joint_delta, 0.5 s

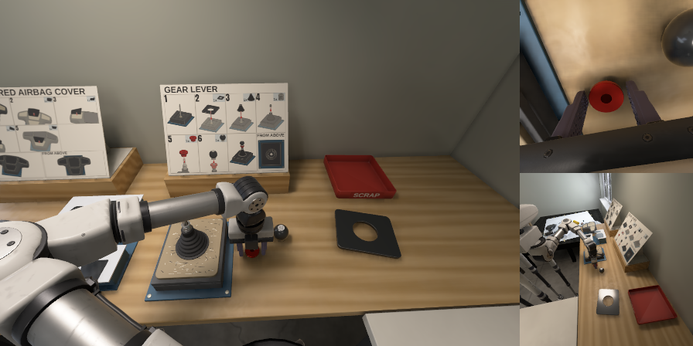R joints -80 101 97 133 86 77 -64, 579 84 19, 0 -1 -100, 20 -98 1, 52. Torso joints 615. Base. Camera 254 13 577, 76 12 -63, 15 -99 0

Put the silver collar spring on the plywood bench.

R489526445499444523511500 B500500500
